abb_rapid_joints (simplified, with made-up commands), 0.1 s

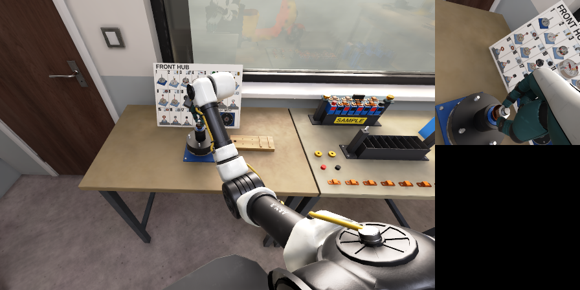R joints 41 5 87 13 -91 -9, 614 -240 171, 0 1 -100, 98 21 0, 6, tips 14 32 124, 16 62 125, 7 44 66, -10 41 59, -21 41 53. Torso joints 400. Base. Head -27 46. Camera 70 -41 653, 61 -31 -73, -45 -89 0
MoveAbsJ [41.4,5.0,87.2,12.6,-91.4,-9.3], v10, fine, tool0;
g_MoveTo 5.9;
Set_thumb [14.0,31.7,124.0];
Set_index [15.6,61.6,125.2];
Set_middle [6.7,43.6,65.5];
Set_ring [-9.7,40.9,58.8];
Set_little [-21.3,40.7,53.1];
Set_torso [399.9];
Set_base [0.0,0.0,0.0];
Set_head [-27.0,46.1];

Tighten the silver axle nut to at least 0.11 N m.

MoveAbsJ [41.0,-2.8,84.9,-12.2,-89.5,13.4], v1000, fine, tool0;
g_MoveTo 0.0;
Set_thumb [16.1,37.0,122.6];
Set_index [16.5,54.3,123.1];
Set_middle [6.7,44.6,64.0];
Set_ring [-9.8,41.1,58.7];
Set_little [-21.1,41.0,52.6];
Set_base [0.0,0.1,0.0];
